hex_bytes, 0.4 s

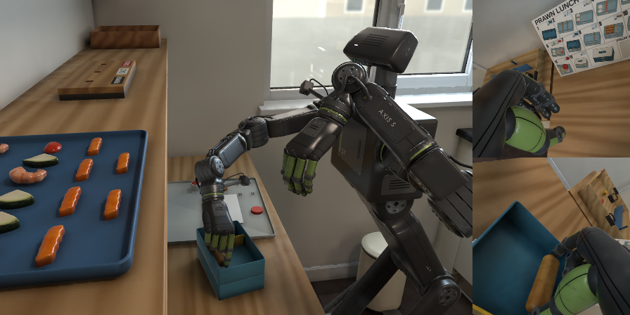R -42 645 858, -13 99 -12, 39 -6 -92, 59, tips 16 -7 124, 16 90 127, 6 44 69, -10 41 62, -21 40 56. L 131 367 715, 1 100 0, 82 -1 58, 18, tips 15 -30 125, 21 -63 125, 5 -63 125, -12 -63 122, -27 -66 109. Base. Camera 740, 0 40 92, 100 0 0

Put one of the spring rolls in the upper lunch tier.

8257F18E58008008008A7800800800800800800800800800800800800800800800800800800800800800CF0800800800800800800800800800800800800800800800800800800
